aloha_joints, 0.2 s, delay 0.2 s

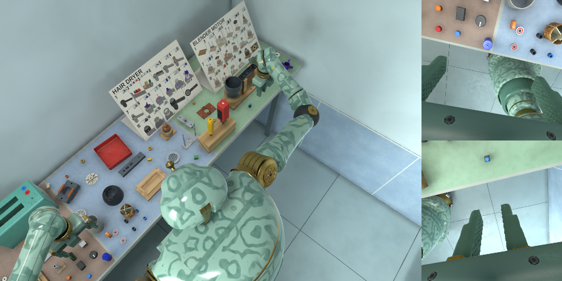R joints -21 79 43 81 -147 126 119, 336 -663 968, 0 0 -100, -1 -100 0, 25. L joints 129 64 -108 123 142 -111 94, 399 283 1052, 0 0 -100, 0 -100 0, 110. Torso joints 295. Base. Camera -89 128 2029, 35 -36 -86, -76 -65 -4
[2.252, 1.118, -1.880, 2.153, 2.477, -1.937, 1.632, 1.00, -0.366, 1.370, 0.758, 1.414, -2.562, 2.200, 2.074, 0.23, 0.295, 0.000, 0.000, 0.000]

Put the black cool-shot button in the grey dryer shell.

[2.249, 1.118, -1.880, 2.152, 2.474, -1.935, 1.631, 1.00, -0.243, 1.465, 0.389, 1.328, -2.257, 1.859, 2.273, 0.23, 0.296, 0.000, 0.000, 0.000]
